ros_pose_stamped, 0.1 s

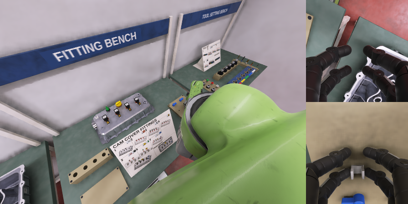R 346 -678 18, 0 1 -100, 0 100 1, 16, tips 19 -15 147, 18 17 147, -18 18 147, -18 -17 147. L 152 489 168, 0 0 -100, -41 91 0, 16, tips 18 16 147, 18 -16 147, -18 -16 147, -18 17 147. Base. Head -38 52. Camera 91 -48 814, 49 -38 -78, -61 -79 0
right_pose: {position: {x: 0.3465, y: -0.6781, z: 0.0183}, orientation: {x: -0.001, y: -1.000, z: -0.003, w: 0.001}}
right_gripper: {position: 0.0163}
right_thumb: {thumb_x: 0.0186, thumb_y: -0.0154, thumb_z: 0.1465}
right_index: {index_x: 0.0184, index_y: 0.0169, index_z: 0.1466}
right_middle: {middle_x: -0.0184, middle_y: 0.0182, middle_z: 0.1471}
right_ring: {ring_x: -0.0184, ring_y: -0.0173, ring_z: 0.1470}
left_pose: {position: {x: 0.1521, y: 0.4891, z: 0.1676}, orientation: {x: 0.211, y: -0.978, z: -0.002, w: 0.002}}
left_gripper: {position: 0.0162}
left_thumb: {thumb_x: 0.0185, thumb_y: 0.0160, thumb_z: 0.1466}
left_index: {index_x: 0.0184, index_y: -0.0162, index_z: 0.1465}
left_middle: {middle_x: -0.0184, middle_y: -0.0161, middle_z: 0.1470}
left_ring: {ring_x: -0.0184, ring_y: 0.0167, ring_z: 0.1471}
base: {forward: 0.0000, left: 0.0000, turn_left: 0.000}
head: {pan: -0.662, tilt: 0.900}

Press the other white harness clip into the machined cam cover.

right_pose: {position: {x: 0.3464, y: -0.6780, z: 0.0181}, orientation: {x: -0.001, y: -1.000, z: -0.003, w: 0.001}}
right_gripper: {position: 0.0020}
right_thumb: {thumb_x: 0.0187, thumb_y: -0.0069, thumb_z: 0.1430}
right_index: {index_x: 0.0184, index_y: 0.0062, index_z: 0.1416}
right_middle: {middle_x: -0.0184, middle_y: 0.0054, middle_z: 0.1416}
right_ring: {ring_x: -0.0184, ring_y: -0.0033, ring_z: 0.1415}
left_pose: {position: {x: 0.1520, y: 0.4893, z: 0.1676}, orientation: {x: 0.211, y: -0.978, z: -0.001, w: 0.002}}
left_gripper: {position: 0.0167}
left_thumb: {thumb_x: 0.0185, thumb_y: 0.0163, thumb_z: 0.1468}
left_index: {index_x: 0.0184, index_y: -0.0166, index_z: 0.1468}
left_middle: {middle_x: -0.0184, middle_y: -0.0160, middle_z: 0.1470}
left_ring: {ring_x: -0.0184, ring_y: 0.0170, ring_z: 0.1474}
